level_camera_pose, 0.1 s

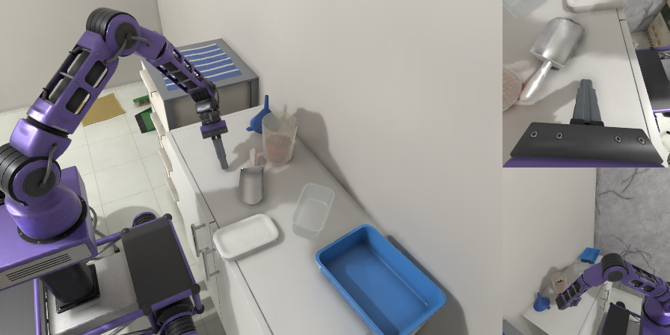R -81 779 802, 28 74 -61, -95 12 -29, 0. Camera 799, 0 70 71, 100 -1 0
R480695450528574439405512471000

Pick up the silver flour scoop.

hold
